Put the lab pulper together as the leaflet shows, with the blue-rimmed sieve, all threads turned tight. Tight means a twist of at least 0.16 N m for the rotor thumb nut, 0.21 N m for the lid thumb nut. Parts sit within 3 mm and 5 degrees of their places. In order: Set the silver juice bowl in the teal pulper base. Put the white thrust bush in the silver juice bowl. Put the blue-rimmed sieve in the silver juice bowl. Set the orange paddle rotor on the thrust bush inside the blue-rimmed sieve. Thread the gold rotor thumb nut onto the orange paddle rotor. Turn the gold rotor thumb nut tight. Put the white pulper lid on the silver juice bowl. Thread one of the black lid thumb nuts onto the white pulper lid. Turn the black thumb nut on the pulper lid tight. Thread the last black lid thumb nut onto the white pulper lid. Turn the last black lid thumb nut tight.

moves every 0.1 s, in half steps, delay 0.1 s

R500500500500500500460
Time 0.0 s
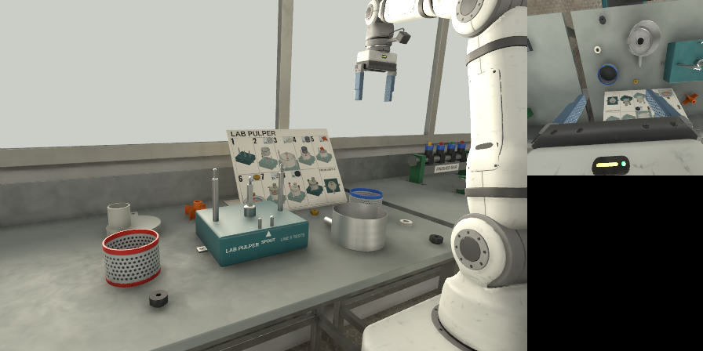C512 R582490476500600500412500452110e599454388

R497496497500502500460
R492490492500506500460
R484506483500516500500
R475534471500526500460
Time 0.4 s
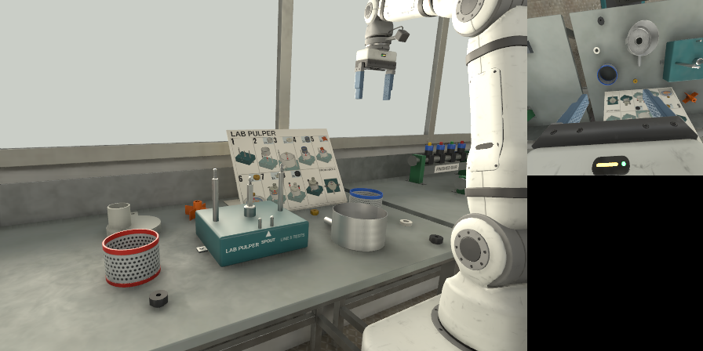C512 R581489475500600500411500455096e598454388

R465562463500534500460
R456582457500542500460
R454594452500546500461
R453598450500546500500
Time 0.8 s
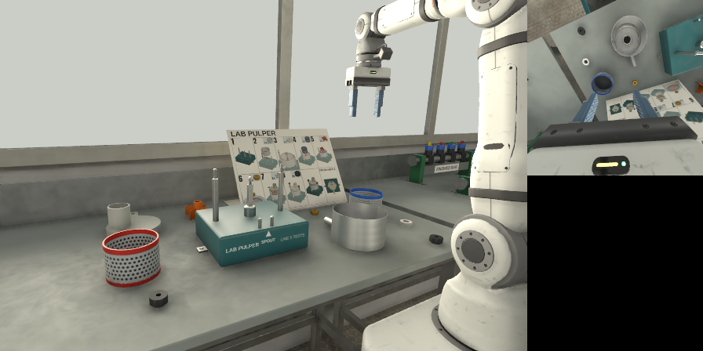C512 R573504467500600500402500481060e599453380

R453596450501548502500
R451596451501548502500
R451598451500548500500
R453598450498548501500
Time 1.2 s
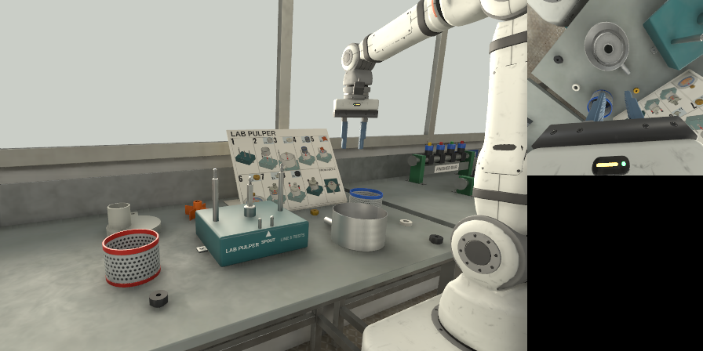C512 R562525456500600501401500517034e600452373

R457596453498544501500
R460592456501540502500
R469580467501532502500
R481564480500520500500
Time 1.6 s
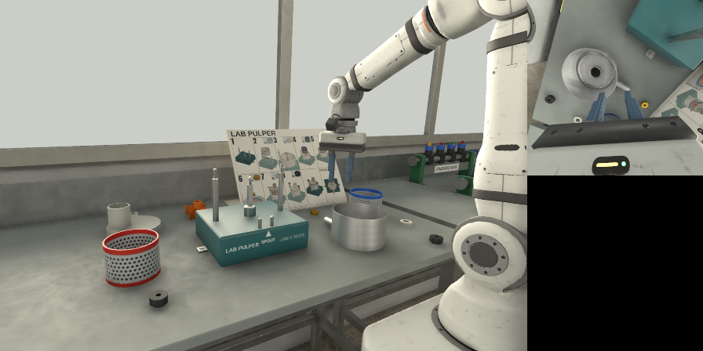C512 R553546446500600500412500547034e599452373

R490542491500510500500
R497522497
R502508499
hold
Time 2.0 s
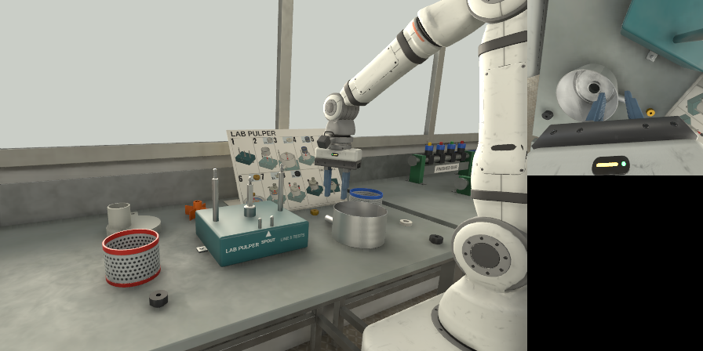C512 R551554444500600500415500553034e596453376

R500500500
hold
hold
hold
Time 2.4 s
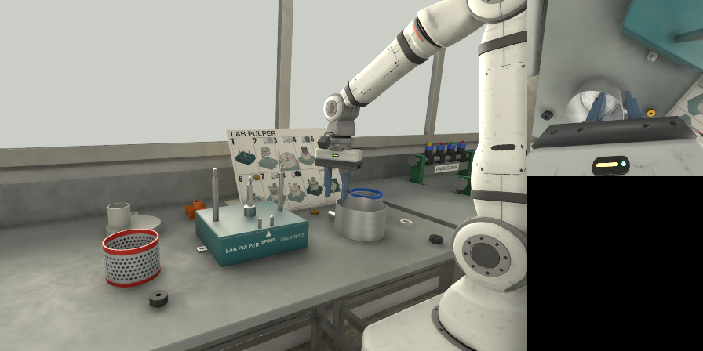C512 R551555444500600500415500553034e596453376

R504500509
R507500523
R513500538
R518500549
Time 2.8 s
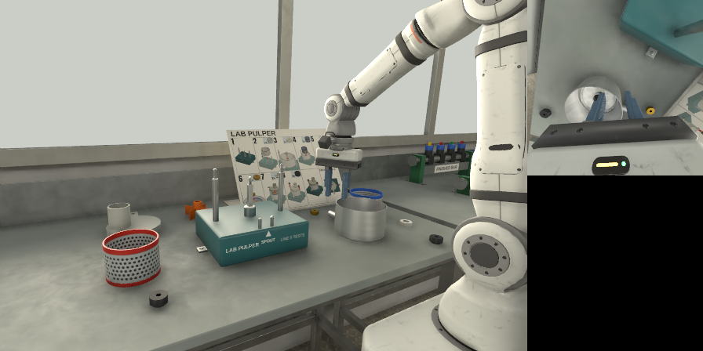C512 R553555448500600500415500553034e596453378

R518502549
R515502541
R509500527500500500500
R505498513
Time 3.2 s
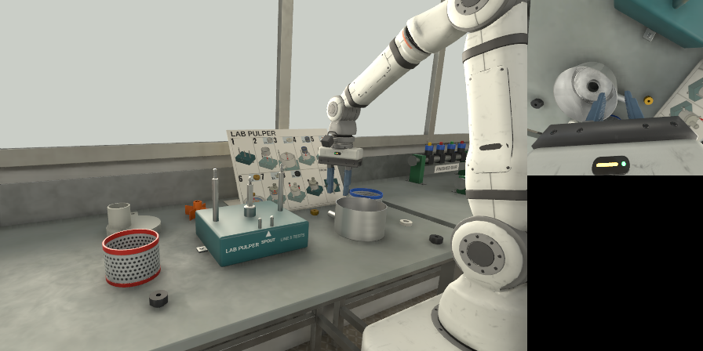C512 R556555457500600500415500553034e594454384

R502500504
hold
hold
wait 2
R501514502
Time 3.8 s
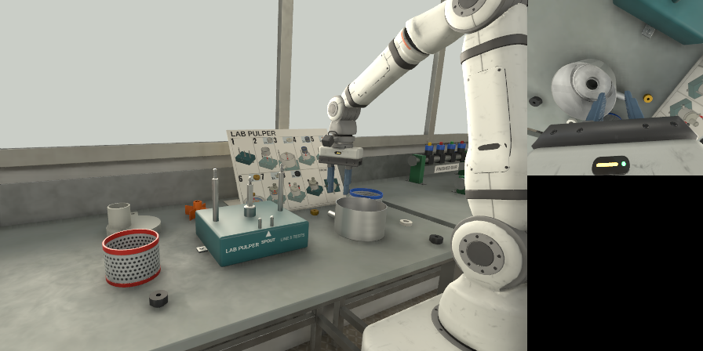C512 R556555458500600500415500553034e593454385

R502528504
R502538504
R501542502
R500540500
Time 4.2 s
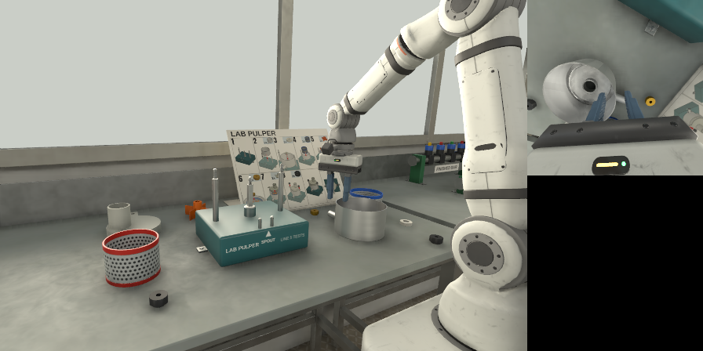C512 R556561459500600500415500553034e592455388

R500532500
R500518500
hold
hold
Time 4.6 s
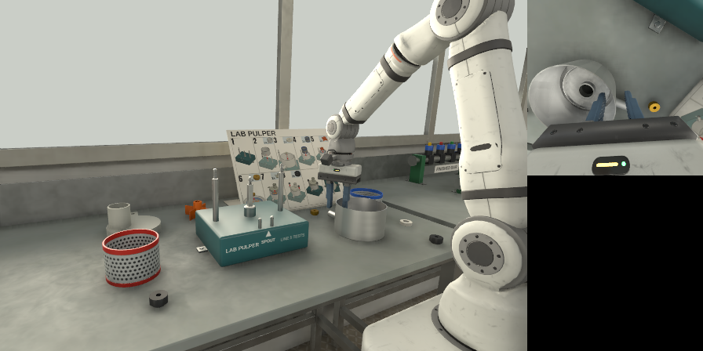C512 R556567459500600500415500553034e590456391

hold
R500498500500500500466
hold
R500500500
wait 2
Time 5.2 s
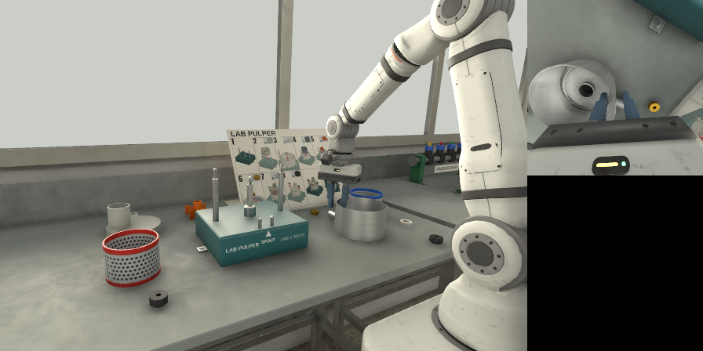C512 R556567459500600500415500553022e590456391

hold
hold
hold
hold
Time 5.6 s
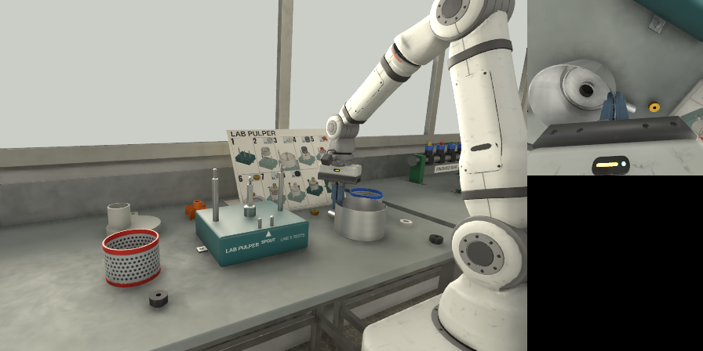C512 R556567459500600500415500553003e590456391

hold
R500486500
R499468498500498500500
R498442494500490500500
R493422488499480498500
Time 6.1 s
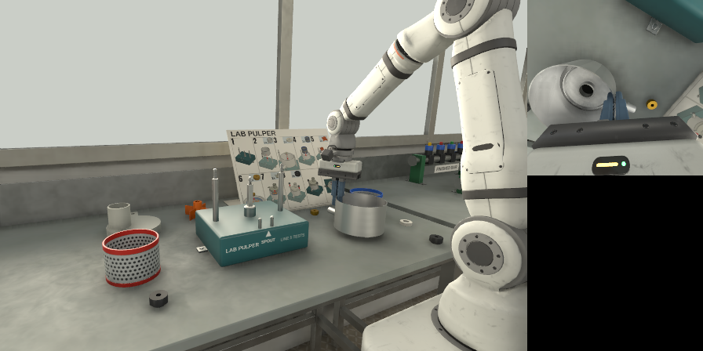C512 R556563459499600500414499552003e591455389

R486412478499464498500
R480412467500448500500
R476420458500434500500
R472428453499426498500
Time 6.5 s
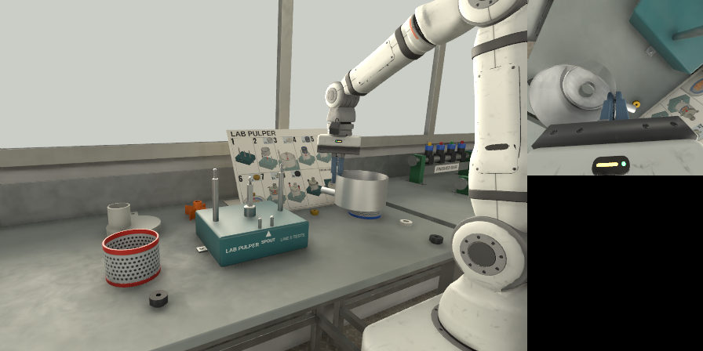C512 R553544453499600501403499522003e595453379

R470436454499424498500
R469444457498424501500
R468446459498424501500
R466448460500424500500
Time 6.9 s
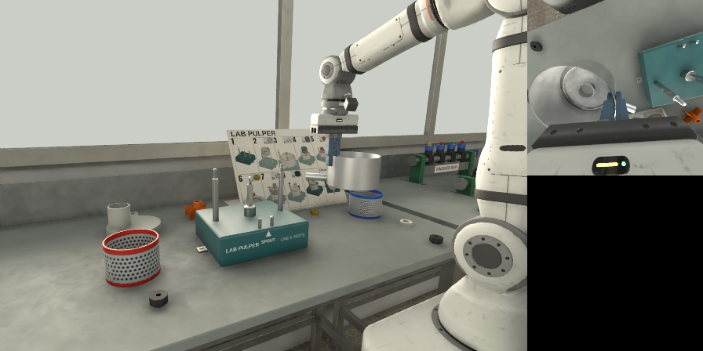C512 R546531443499600500406499465003e599452371

R466450460499422498500
R465452463499422498500
R460456467500424500500
R459458469500424500500
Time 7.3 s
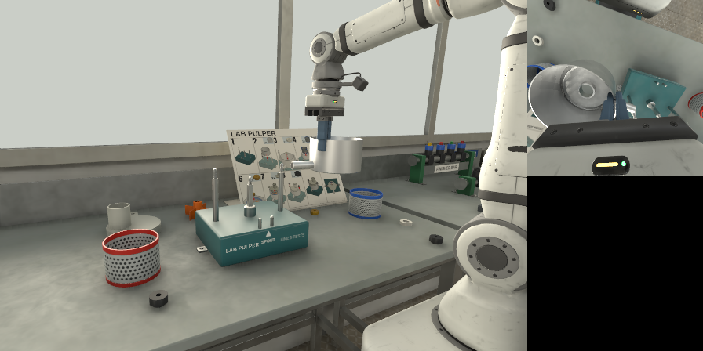C512 R539521435500600499442499419003e601452368

R458460472502424499500
R455464475502424499500
R452468479500424500500
R449470482501424502500
